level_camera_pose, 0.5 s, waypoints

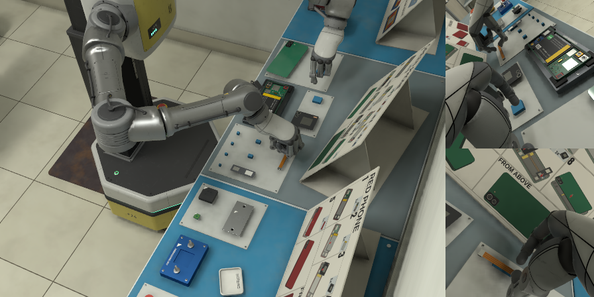R 88 1267 1005, 6 100 -3, 90 -7 -42, 1, tips 18 38 122, 19 64 124, 7 47 80, -11 43 72. L 207 1236 1278, 0 100 0, 42 0 91, 39, tips 13 -13 128, 16 -88 130, 7 -47 80, -11 -43 72. Camera 1292, -5 78 63, 100 7 0
R522817501506600497590493458001t500500500i500500500m500500500r500500500 L552809570500600500542500591039t500500500i500500500m500500500r500500500

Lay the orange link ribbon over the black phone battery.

R522820501506600497590493458002 L552809569500600500542500591039
